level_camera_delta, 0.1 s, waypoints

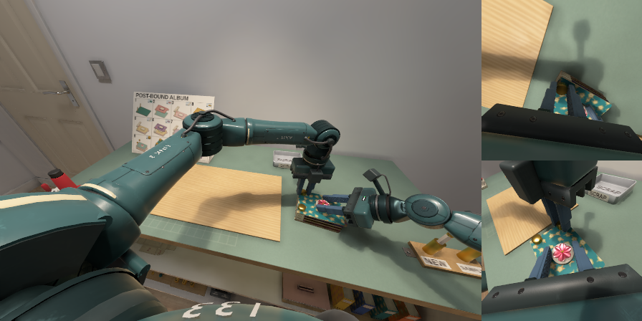R 258 397 323, -61 56 56, 68 -1 74, 40. L 211 398 375, -1 100 0, 100 1 -4, 21. Base. Head 29 36. Camera 455, 0 59 81, 100 0 0

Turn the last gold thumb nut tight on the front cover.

R500500499499499501491 L500499500499599499479 B500499500 E497500
